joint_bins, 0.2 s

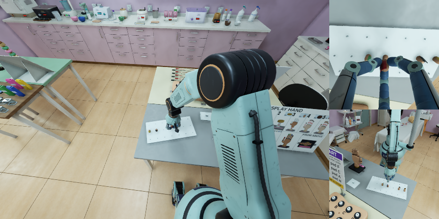R joints -25 35 111 -7 28 -46, 404 196 83, 0 0 -100, 23 97 0, 12, tips 0 -14 146, 13 7 146, -12 7 146. Torso joints 282. Base. Camera 45 216 763, 59 5 -81, 9 -100 0

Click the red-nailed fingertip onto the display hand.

144 112 141 133 131 129 0 128 130 127 125 127 126 130 126 126 128 128 128 128
